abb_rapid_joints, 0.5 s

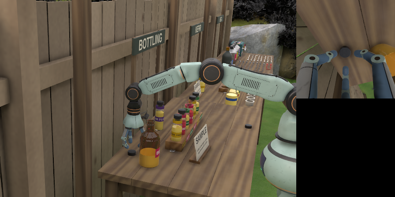R joints -11 65 46 -1 63 -117, 666 132 55, 0 1 -100, -61 79 0, 51, tips 0 -33 146, 29 17 146, -29 17 147. Torso joints 307. Base. Camera 117 1529 743, 31 -90 -30, -94 -34 4
MoveAbsJ [-10.8,64.9,46.1,-0.7,63.4,-116.7], vmax, fine, tool0;
g_MoveTo 50.5;
Set_thumb [0.0,-32.9,146.3];
Set_index [28.9,16.5,146.5];
Set_middle [-29.1,16.8,146.6];
Set_torso [306.9];
Set_base [0.0,0.0,0.0];

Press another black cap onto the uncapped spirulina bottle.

MoveAbsJ [-10.8,67.8,44.3,-1.3,62.3,-116.4], vmax, fine, tool0;
Set_thumb [0.0,-32.6,146.3];
Set_index [28.8,16.6,146.5];
Set_middle [-29.2,17.0,146.6];
Set_base [0.0,-0.1,0.0];
